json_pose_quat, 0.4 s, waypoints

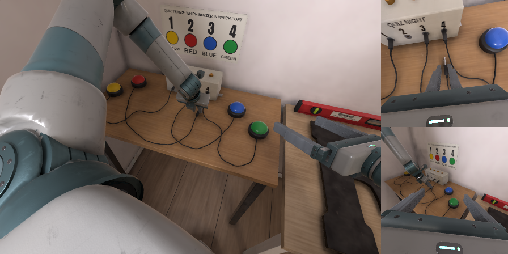R 537 26 281, 49 78 -39, 81 -57 -12, 128. L 613 422 32, 44 17 -88, 35 -94 0, 22. Base. Camera 114 51 640, 49 41 -77, 64 -77 0
{"right": {"position": [0.537, 0.026, 0.281], "rotation": [0.300, -0.755, -0.355, -0.463], "gripper": 0.128}, "left": {"position": [0.613, 0.422, 0.032], "rotation": [0.044, -0.954, -0.174, -0.238], "gripper": 0.022}, "base": [0.000, 0.000, 0.000]}

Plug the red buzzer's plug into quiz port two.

{"right": {"rotation": [0.299, -0.755, -0.355, -0.462]}, "left": {"position": [0.610, 0.418, 0.019]}}
